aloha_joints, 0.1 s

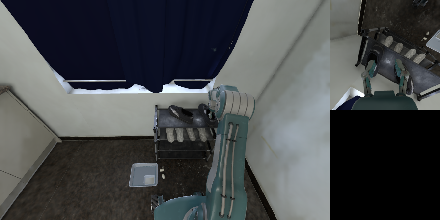R joints 21 46 78 -16 48 -33, 599 -265 866, 6 -25 -97, -38 89 -25, 44. Base. Head -6 43. Camera 25 145 1488, 73 -7 -68, -10 -100 0
[0.364, 0.810, 1.361, -0.287, 0.843, -0.580, 0.63, 0.000, 0.000, 0.000, -0.099, 0.749]

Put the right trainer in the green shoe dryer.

[0.404, 0.909, 1.206, -0.026, 0.804, -0.644, 0.63, 0.000, 0.000, 0.000, -0.099, 0.749]
